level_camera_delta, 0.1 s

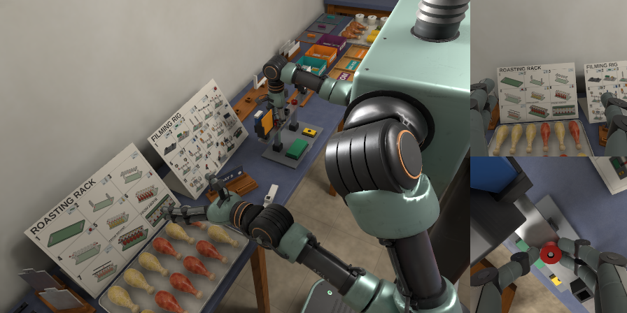R 75 832 1038, 0 100 0, -37 0 93, 22, tips 0 -20 144, 12 19 145, -12 20 146. L -178 617 515, -80 18 57, 59 11 80, 126, tips 0 75 145, 12 -74 147, -12 -74 147. Base. Camera 1000, -8 69 72, 99 11 0

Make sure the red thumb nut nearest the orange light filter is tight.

R500484501500500500508t500496501i500504501m500502500 L500500500 B500500500
